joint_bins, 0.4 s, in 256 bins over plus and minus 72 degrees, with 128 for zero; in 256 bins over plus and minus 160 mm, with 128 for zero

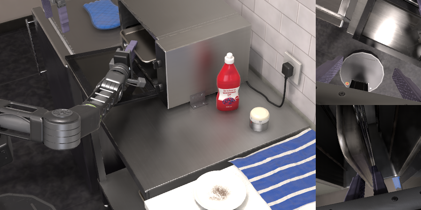R joints 63 68 60 109 100 21 -102, 675 -107 990, 77 63 -1, -2 0 -100, 16. L joints -59 26 -35 87 -4 81 27, 462 18 1123, 0 0 -100, 0 -100 0, 110. Torso joints 563. Camera -117 -1441 2030, 42 64 -65, 81 -59 -5

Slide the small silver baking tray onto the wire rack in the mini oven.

128 128 128 128 128 128 129 80 128 128 128 128 128 128 128 255 128
